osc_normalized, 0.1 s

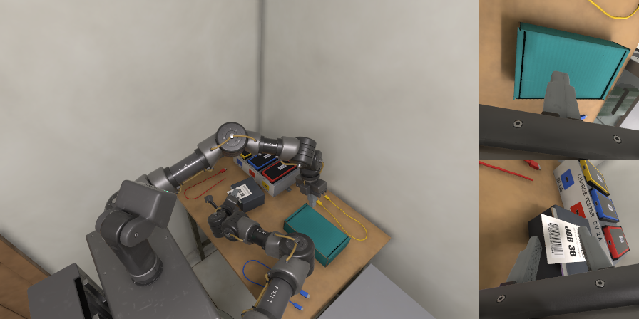R 456 287 88, 69 62 -38, 53 -7 85, 49. L 660 31 148, 2 -26 -96, 7 -96 26, 0. Base. Camera 83 -337 1018, 40 59 -70, 81 -58 -3

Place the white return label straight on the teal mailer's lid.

[0.002, 0.001, -0.001, 0.000, 0.000, 0.000, 0.84, 0.000, 0.000, 0.000, 0.000, 0.000, 0.000, 0.99, 0.000, 0.000, 0.000]
